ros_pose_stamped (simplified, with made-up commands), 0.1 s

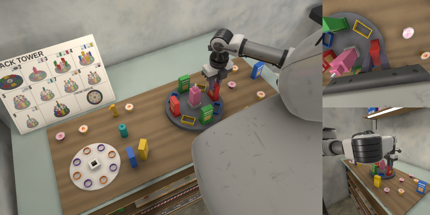R 647 -160 100, 0 0 -100, 1 -100 0, 21. Base. Camera 82 297 862, 58 -22 -78, -42 -91 -6
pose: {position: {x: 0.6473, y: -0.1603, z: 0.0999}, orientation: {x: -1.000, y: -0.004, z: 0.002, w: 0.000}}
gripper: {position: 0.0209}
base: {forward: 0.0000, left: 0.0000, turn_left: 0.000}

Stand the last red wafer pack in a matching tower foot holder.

pose: {position: {x: 0.6473, y: -0.1602, z: 0.0996}, orientation: {x: -1.000, y: -0.004, z: 0.002, w: 0.000}}
gripper: {position: 0.0339}
